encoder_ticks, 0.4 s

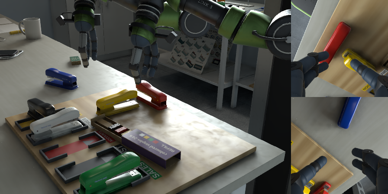R joints 34 1 117 42 -107 113, 429 -372 856, -1 0 -100, -65 -76 0, 47, tips 0 -33 146, 12 31 147, -12 31 147. L joints -61 15 98 -39 -104 -103, 369 -171 849, -1 -7 -100, 89 46 -4, 40, tips 0 29 145, 12 -28 146, -12 -28 147. Torso joints 588. Camera 873 525 1160, -54 -74 -40, -80 59 -1
2434,2060,3375,2524,826,3335,47,0,-33,146,12,31,147,-12,31,147,1356,2221,3158,1606,865,871,40,0,29,145,12,-28,146,-12,-28,147,588

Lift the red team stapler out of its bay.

2434,2060,3375,2524,827,3336,47,0,-33,146,12,31,147,-12,31,146,1322,2223,3162,1674,975,638,41,0,30,145,12,-29,146,-12,-29,147,588
